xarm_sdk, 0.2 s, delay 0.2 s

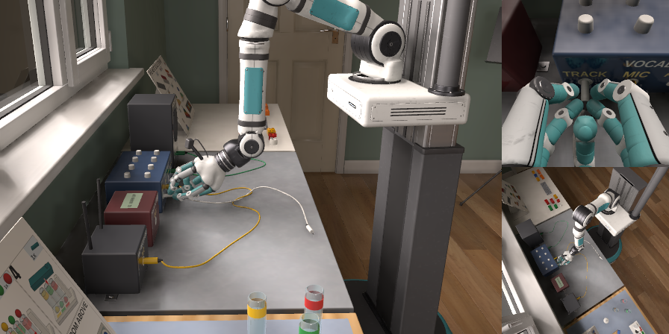R 625 61 783, 80 -8 -60, -54 -54 -65, 21, tips 0 -26 147, 23 -8 147, 8 4 146, 12 -17 93, -7 -7 146. Base. Camera 624 1409 1357, -14 -93 -35, -99 14 1
arm.set_servo_cartesian([624.7, 60.6, 782.8, -132.7, -28.3, -72.4])
arm.set_gripper_position(115)
arm.move_thumb(0.0, -26.4, 146.6)
arm.move_index(23.0, -7.5, 146.7)
arm.move_middle(8.1, 3.7, 145.7)
arm.move_ring(12.1, -16.8, 93.0)
arm.move_little(-6.9, -6.9, 146.0)
base.move(0.0, 0.0, 0.0)

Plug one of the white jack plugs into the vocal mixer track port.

arm.set_servo_cartesian([625.6, 60.4, 783.7, -132.5, -28.4, -72.5])
arm.set_gripper_position(124)
arm.move_index(22.9, -7.5, 146.8)
arm.move_middle(-8.3, 7.0, 140.5)
arm.move_little(-0.8, 11.0, 138.1)
